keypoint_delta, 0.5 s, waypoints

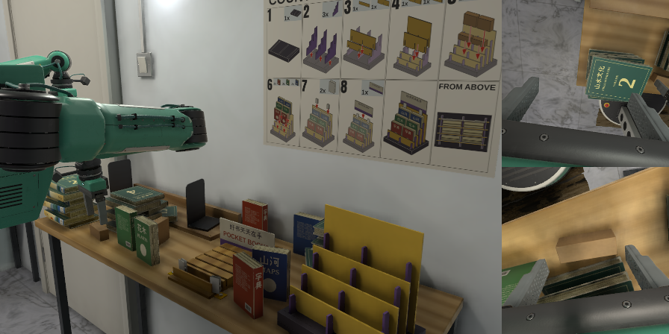R -468 433 1169, 4 100 4, -65 -1 76, 95. L -638 187 1416, 1 100 1, 73 0 -69, 110. Base. Camera 1283, 0 24 97, 100 1 0

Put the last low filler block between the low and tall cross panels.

R497530499530494523530495523 L500500500500500500500500500 B500500500
